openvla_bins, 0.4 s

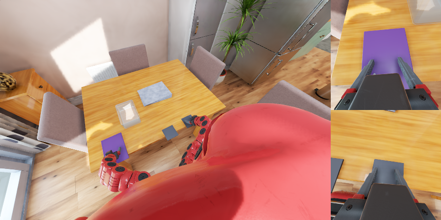R 194 83 931, -30 1 95, 86 -42 28, 49. L -364 293 784, -29 1 96, 88 -39 27, 70. Camera 834, 0 -57 -82

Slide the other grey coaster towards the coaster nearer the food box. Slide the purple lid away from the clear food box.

122 135 123 127 123 119 159 128 128 128 128 128 128 223
